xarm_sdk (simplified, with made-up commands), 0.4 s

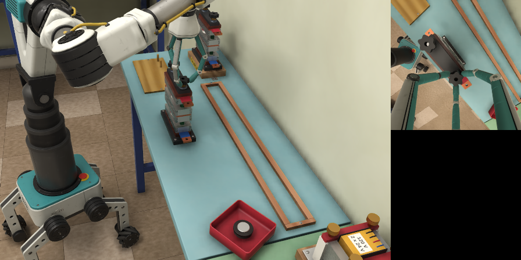R 300 -464 215, 0 0 -100, 5 -100 0, 31, tips 0 -22 199, 19 11 199, -19 11 199. Camera -305 -1292 828, 49 62 -61, 80 -60 4
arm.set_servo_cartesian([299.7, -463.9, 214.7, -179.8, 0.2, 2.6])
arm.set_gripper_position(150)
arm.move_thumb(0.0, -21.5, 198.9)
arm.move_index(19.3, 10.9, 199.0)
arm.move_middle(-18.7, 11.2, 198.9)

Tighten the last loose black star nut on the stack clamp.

arm.set_servo_cartesian([299.8, -464.5, 215.2, -179.8, 0.3, -24.9])
arm.set_gripper_position(77)
arm.move_thumb(0.0, -6.8, 194.5)
arm.move_index(0.1, -0.2, 192.5)
arm.move_middle(-0.9, 0.2, 192.0)
